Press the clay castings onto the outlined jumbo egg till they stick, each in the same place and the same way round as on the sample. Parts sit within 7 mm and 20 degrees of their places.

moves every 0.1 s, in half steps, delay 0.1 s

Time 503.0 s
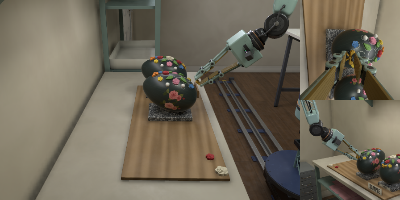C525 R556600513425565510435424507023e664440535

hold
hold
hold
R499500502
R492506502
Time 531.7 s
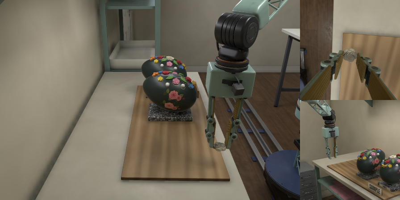C525 R555614430497600500400497510038e641484503

R479444587506502506500
R478446589506502506500
R480446590506502506500
R479448592506504506500
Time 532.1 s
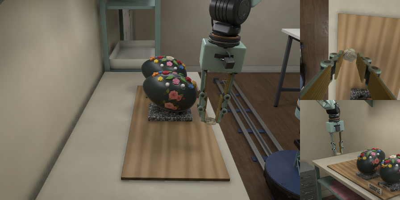C525 R550602449492600502401492511038e644469514

R479452592506504506500
R476452593508502507500
R476456593508502507500
R475456594506504506500
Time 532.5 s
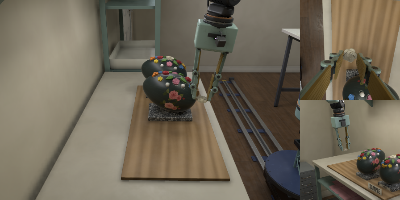C525 R546591469487599505402487512038e647458526

R474458596506504506500
R476462597506502506500
R477466595506502506500
R473470598506502506500
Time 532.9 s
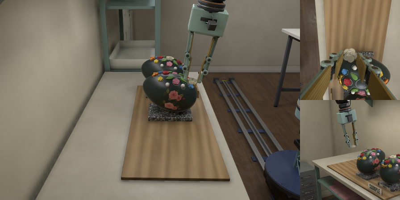C525 R541583489483598507403482514038e649450538

R472480595504502505500
R469492589504502505500
R475512571
R479528548503502502500
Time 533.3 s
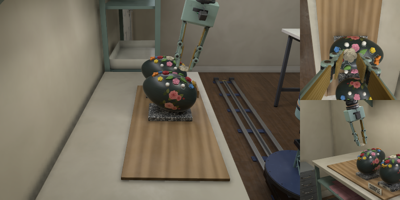C525 R535580511480598509403479514038e648446547

R486532524
R492526509
R497514501
hold
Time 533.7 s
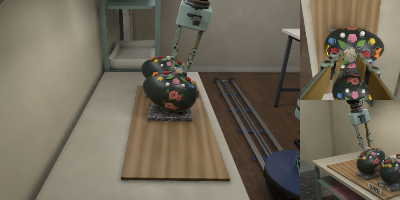C525 R533585514480597510404478515038e646448548

R500498500
hold
hold
hold
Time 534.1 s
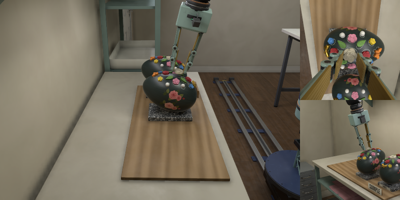C525 R532585514479597510404478515038e646448548

R497508501
R497516501
R497516501
R499510502
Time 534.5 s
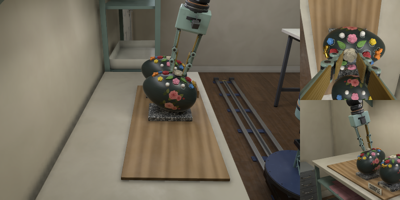C525 R532588514479597510404478515038e645449547

R499506502
R497508501
hold
R500504500
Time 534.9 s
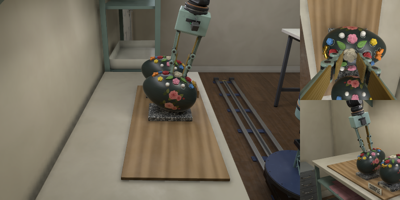C525 R532589515479597510404478515038e644450547

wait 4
R499502502
hold
hold
hold
R500500500
R500500500500498500510
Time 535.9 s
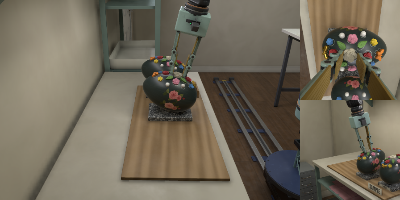C525 R532589515479597510404478515038e644450547

R500498500500498500503
hold
hold
hold
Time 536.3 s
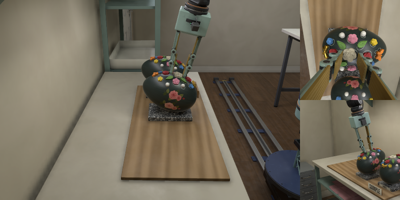C525 R532589515479597510403478514042e644450548

hold
hold
hold
R500500500501500505500
R502500501503500511500
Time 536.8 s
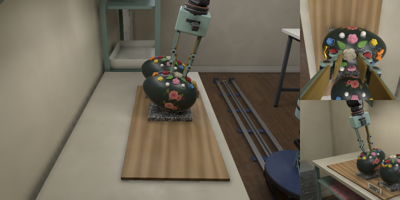C525 R532589515479597510404478514042e645449547

R503498499502500513500
R498496499502500513500
hold
R497498498
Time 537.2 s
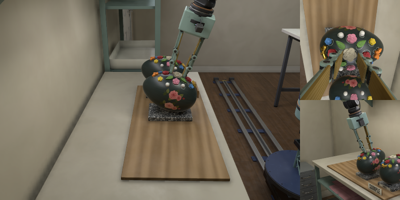C525 R532589515470595512406469514042e648446547

R495500501500500500500
R497498501
R497496501
R496496500
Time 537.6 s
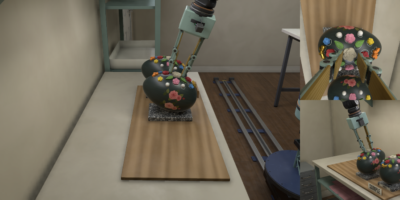C525 R531588515470595512406468514042e648447547

hold
hold
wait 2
R500498500
hold
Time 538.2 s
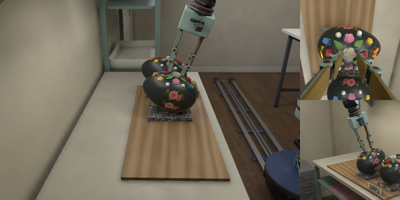C525 R531588515470595512406469514042e648447547

hold
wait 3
R500498500
R498496499
R496496500
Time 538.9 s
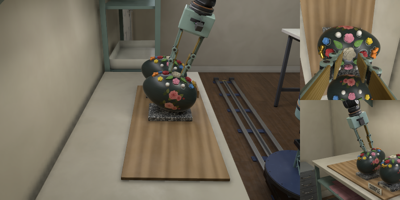C525 R530587515470595512406468514042e648446547

R495500501
hold
hold
R500498500
hold
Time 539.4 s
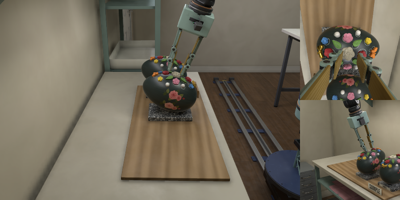C525 R530587515470595512406468514042e648447547

hold
hold
R498496499
R496492500
R491492499
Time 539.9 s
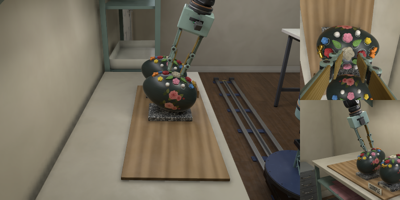C525 R529586515470595512406468513042e648447547

R487496502
R487498502
R490498501
R495500501
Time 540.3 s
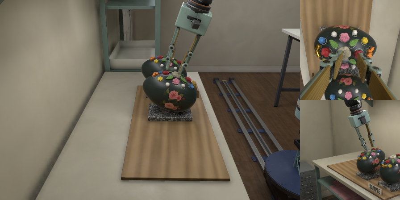C525 R527585515470595512406469514042e646448547

hold
R499504502
hold
hold
R497506501
